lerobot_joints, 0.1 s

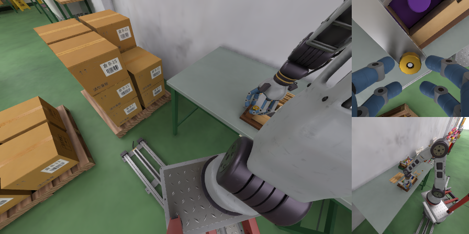R joints 47 13 135 8 37 130, 544 -242 98, 1 12 -99, -100 7 0, 38, tips 18 -27 146, 18 27 147, -18 20 145, -18 -20 145. Torso joints 381. Base. Camera 292 175 519, 54 -12 -83, -21 -98 0
{"j1.pos": 47.5, "j2.pos": 13.1, "j3.pos": 134.8, "j4.pos": 8.4, "j5.pos": 37.2, "j6.pos": 129.9, "grip.pos": 30, "thumb_x.pos": 18.4, "thumb_y.pos": -26.8, "thumb_z.pos": 146.4, "index_x.pos": 18.4, "index_y.pos": 26.7, "index_z.pos": 146.5, "middle_x.pos": -18.4, "middle_y.pos": 19.7, "middle_z.pos": 144.8, "ring_x.pos": -18.4, "ring_y.pos": -19.5, "ring_z.pos": 145.1, "t1.pos": 380.8, "forward.pos": 0.0, "left.pos": 0.0, "turn_left.pos": 0.0}

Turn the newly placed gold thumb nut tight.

{"j1.pos": 46.7, "j2.pos": 13.5, "j3.pos": 134.3, "j4.pos": 3.7, "j5.pos": 38.9, "j6.pos": 105.7, "grip.pos": 28, "thumb_x.pos": 18.4, "thumb_y.pos": -25.7, "thumb_z.pos": 146.5, "index_x.pos": 18.4, "index_y.pos": 25.9, "index_z.pos": 146.9, "middle_x.pos": -18.4, "middle_y.pos": 24.6, "middle_z.pos": 146.3, "ring_x.pos": -18.4, "ring_y.pos": -24.8, "ring_z.pos": 146.6, "t1.pos": 380.8, "forward.pos": 0.0, "left.pos": 0.0, "turn_left.pos": 0.0}
